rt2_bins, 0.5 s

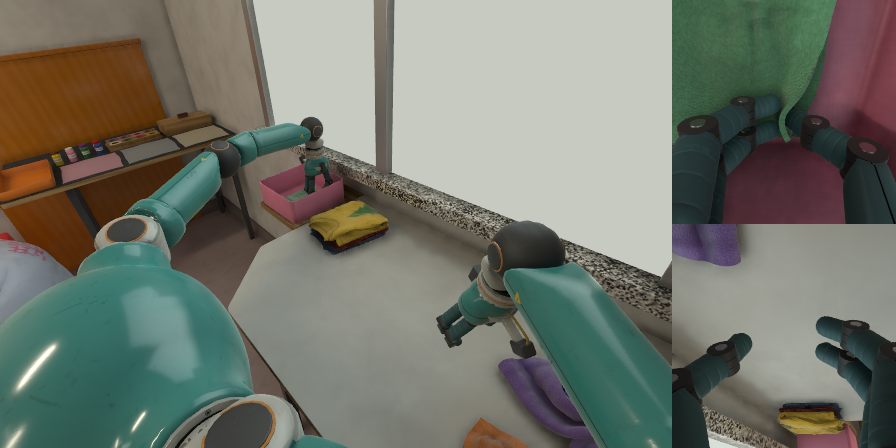R 485 -239 128, 22 26 -94, -91 39 -10, 50, tips 0 -34 145, 12 33 146, -12 33 146. L 674 440 34, 2 0 -100, 100 1 2, 3, tips 0 10 144, 12 -11 146, -12 -11 146. Base. Camera 106 -402 598, 49 67 -56, 77 -63 -8

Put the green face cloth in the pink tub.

0 128 128 128 128 128 128 154 128 128 128 128 128 128 128 128 128 127 128 131 127 127 128 255 128 128 128 128 128 128 128 128 128 128 128 128
